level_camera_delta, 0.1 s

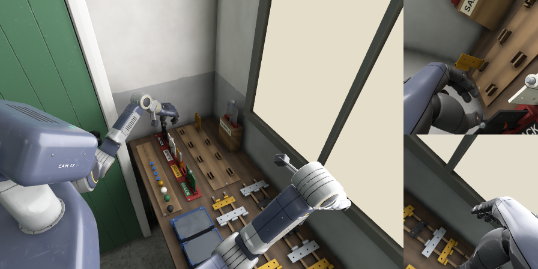R 301 579 355, 0 100 0, 83 0 55, 96, tips 15 -12 123, 21 106 124, 4 106 125, -13 107 122, -28 104 102. L -163 759 958, -10 93 35, -93 3 -37, 20, tips 15 -29 124, 24 -64 125, 6 -64 125, -10 -40 66, -22 -40 59. Base. Camera 1749, 0 66 75, 100 0 0

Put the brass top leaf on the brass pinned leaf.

R500500500500500500500 L541497524500498500501t500500500i500500501m500500500r500500499l500500499 B500500500
